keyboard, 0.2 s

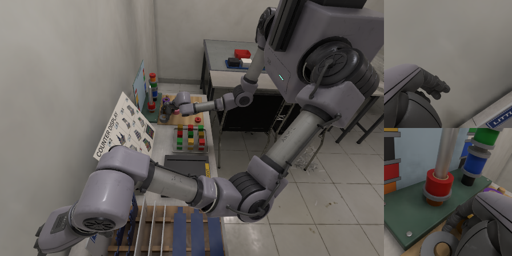R -119 781 943, -30 94 -16, -41 2 91, 36, tips 15 10 124, 23 78 126, 5 44 73, -11 40 65, -27 38 59. L -218 486 158, 0 100 2, 100 0 2, 96, tips 15 12 123, 26 -105 124, 5 -106 125, -16 -106 122, -40 -102 103. Base. Camera 1633, 5 68 74, 100 -7 0

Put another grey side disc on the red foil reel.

R> x16 thumb 0 6 -1 index -1 -5 -1 middle 0 0 -1 ring 0 0 -1 little 0 0 -1
